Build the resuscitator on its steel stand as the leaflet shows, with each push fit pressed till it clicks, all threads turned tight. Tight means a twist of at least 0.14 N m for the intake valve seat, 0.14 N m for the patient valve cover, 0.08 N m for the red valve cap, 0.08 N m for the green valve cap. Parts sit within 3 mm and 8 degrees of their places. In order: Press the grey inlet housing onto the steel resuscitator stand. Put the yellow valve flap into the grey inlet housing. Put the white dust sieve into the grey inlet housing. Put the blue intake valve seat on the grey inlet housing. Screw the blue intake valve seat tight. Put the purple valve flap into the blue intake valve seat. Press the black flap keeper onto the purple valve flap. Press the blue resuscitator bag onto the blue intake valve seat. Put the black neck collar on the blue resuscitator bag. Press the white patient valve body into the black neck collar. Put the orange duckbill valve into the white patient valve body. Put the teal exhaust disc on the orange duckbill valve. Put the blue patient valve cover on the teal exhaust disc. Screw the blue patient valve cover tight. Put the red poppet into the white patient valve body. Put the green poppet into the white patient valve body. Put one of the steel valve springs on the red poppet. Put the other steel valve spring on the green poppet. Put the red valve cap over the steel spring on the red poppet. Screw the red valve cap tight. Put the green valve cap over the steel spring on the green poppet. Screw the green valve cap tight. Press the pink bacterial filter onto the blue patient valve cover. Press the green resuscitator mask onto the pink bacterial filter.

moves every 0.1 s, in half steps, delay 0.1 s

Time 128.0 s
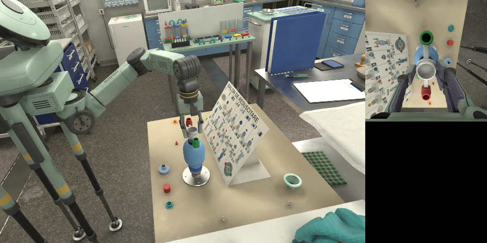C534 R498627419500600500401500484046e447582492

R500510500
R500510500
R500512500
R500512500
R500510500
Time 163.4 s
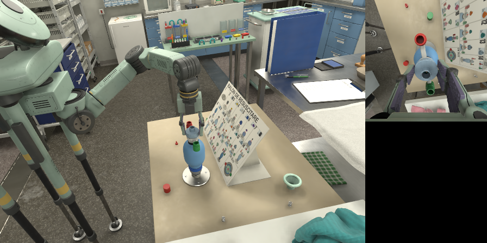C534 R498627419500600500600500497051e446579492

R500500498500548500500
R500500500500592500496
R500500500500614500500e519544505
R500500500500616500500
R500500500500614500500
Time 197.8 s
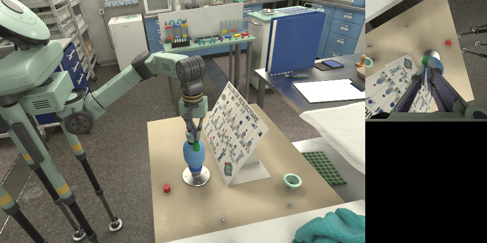C534 R501622404500600500404500527004e455582479

R500512500
R500514500
R500512500
hold
hold
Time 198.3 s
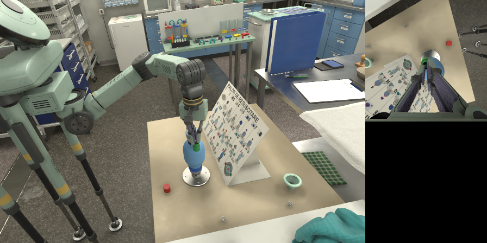C534 R501625404500600500404500527004e455583479

hold
R500500500500500500520
hold
hold
hold
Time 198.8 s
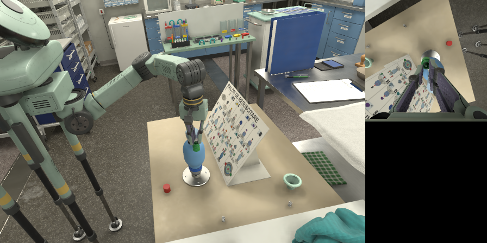C534 R501625404500600500404500527021e455583479

hold
hold
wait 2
R497476495500504500508
R490460488500510500500
R470490464500516500500
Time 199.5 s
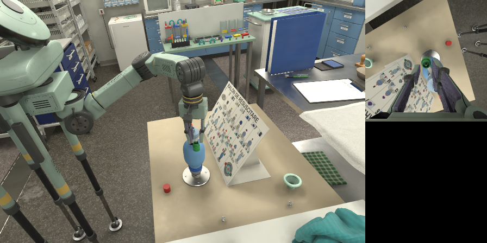C534 R501622404500600500404500529030e455582479

R451536443500518500500
R448574438500520500500
R448596440500520500500
R453608445500520502500
R460604452500520502500
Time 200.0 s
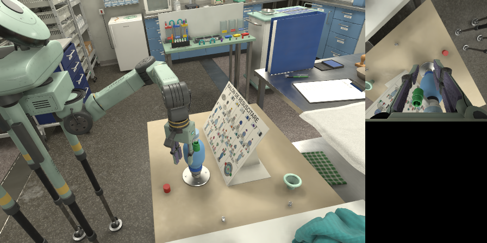C534 R487640387500600501412500547034e460589473

R466590461498522500500
R476564473498520500500
R486534485
R497510495500504500500
hold
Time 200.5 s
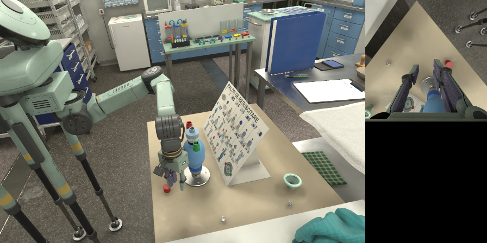C534 R481656381500600500419500559034e463596470

hold
B501500500
B508497500
B520493500
B533489500
B545485499
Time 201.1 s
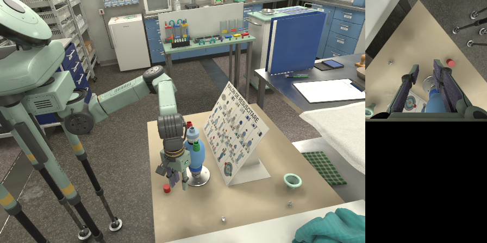C534 R485655380501600500419500559034e467596469

R502504500 B552482499
B554481500
B554482500
B548484500
B539487500
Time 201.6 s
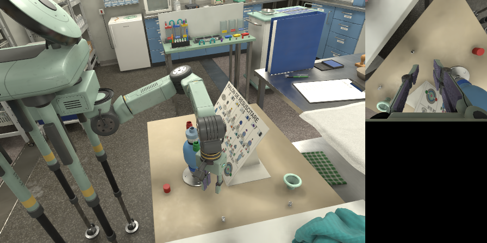C534 R514656375500600500419500559034e496596464

B528490500
B514495499
hold
hold
hold
